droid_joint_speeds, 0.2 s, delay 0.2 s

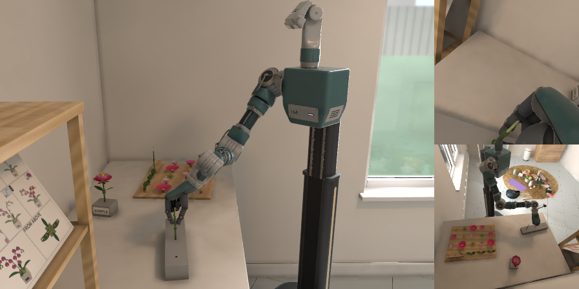R joints 36 11 -38 79 -8 -85 83, 654 -92 119, 18 11 -98, 68 -73 4, 0, tips 16 38 125, 16 57 126, 7 45 63, -10 42 56, -22 42 51. Torso joints 817. Base. Camera 1376 856 727, -67 -69 -28, -72 69 0

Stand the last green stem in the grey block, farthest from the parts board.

[0.00, 0.00, 0.00, 0.00, 0.00, 0.00, 0.00, 0.86, 0.000, -0.009, 0.000, 0.000, 0.000, 0.000, -0.005, 0.000, 0.017, 0.000, -0.010, 0.028, -0.004, -0.002, 0.017, 0.000, 0.000, 0.000, 0.00]
